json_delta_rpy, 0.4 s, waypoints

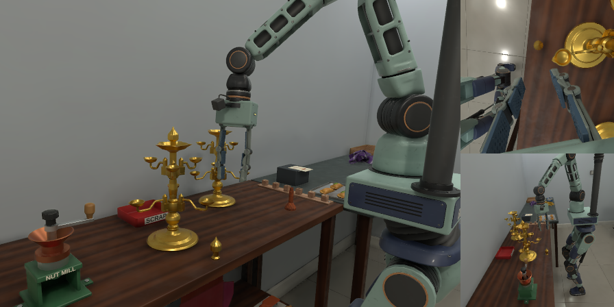R 343 301 214, -5 12 -99, 92 38 0, 48. Base. Camera -218 913 413, 67 -72 -18, -73 -69 3

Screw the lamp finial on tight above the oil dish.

{"arm": {"position": {"x": -28.5, "y": 57.0, "z": -70.8}, "rotation": {"roll": -4.2, "pitch": -1.9, "yaw": 15.1}}, "base": {"forward": 0.0, "left": -0.9, "turn_left": 0.0}}
